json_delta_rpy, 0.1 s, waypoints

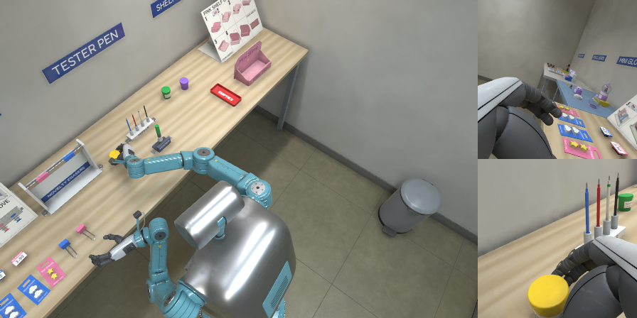R 805 -106 862, 68 29 -67, 40 -92 0, 55, tips 15 11 124, 21 82 126, 4 80 125. L 521 239 941, 86 34 -38, 27 -94 -21, 70, tips 15 -5 124, 21 -89 126, 4 -89 125. Base. Camera -46 304 2143, 25 -47 -84, -84 -54 5

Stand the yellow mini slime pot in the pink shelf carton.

{"right": {"position": {"x": 1.3, "y": -0.1, "z": -1.2}, "rotation": {"roll": 0.0, "pitch": -0.1, "yaw": 0.2}, "grip": 0.51, "thumb": {"thumb_x": 0.0, "thumb_y": 2.9, "thumb_z": 0.0}, "index": {"index_x": 0.0, "index_y": -3.8, "index_z": 0.0}, "middle": {"middle_x": 0.0, "middle_y": -3.5, "middle_z": 0.0}}, "left": {"position": {"x": -0.2, "y": -0.4, "z": 0.6}, "grip": 0.73, "thumb": {"thumb_x": 0.1, "thumb_y": 0.3, "thumb_z": 0.0}, "index": {"index_x": 0.0, "index_y": -0.2, "index_z": 0.0}}, "base": {"forward": -0.1, "left": 0.2, "turn_left": 0.0}}
